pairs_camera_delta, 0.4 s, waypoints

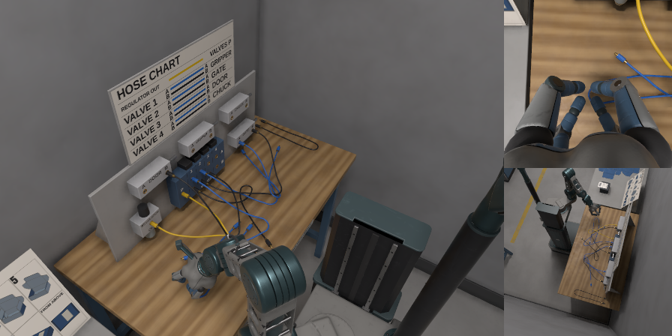R -189 338 1150, -43 44 79, 89 8 44, 22, tips 0 -20 157, 20 0 157, 0 20 157, -20 0 157. Base. Camera 1146, 1 -73 -69

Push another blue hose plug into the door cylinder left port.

position x=-1 y=+17 z=+19 grip=+1 thumb thumb_x=+0 thumb_y=+0 thumb_z=+0 index index_x=+0 index_y=+0 index_z=+0 middle middle_x=+0 middle_y=+0 middle_z=+0 ring ring_x=+0 ring_y=+0 ring_z=+0 | base forward=+0 left=+0 turn_left=+0.0
